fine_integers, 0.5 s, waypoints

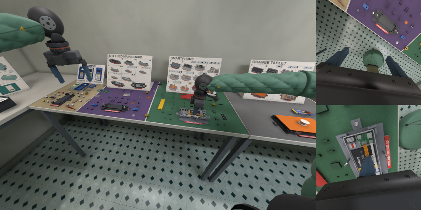R 598 -336 34, 0 0 -100, -93 36 0, 0. L 670 284 279, 0 0 -100, 0 -100 0, 110. Base. Camera 146 -16 488, 78 -14 -62, -17 -98 0
59764,-33615,3395,17801,-25827,15,0,66951,28403,27866,-31399,-10,38,11000,0,0,0

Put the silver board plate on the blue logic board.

72232,-26865,5520,22628,-19518,2605,6,67011,28468,27805,-31394,-10,26,11000,0,-4,-3
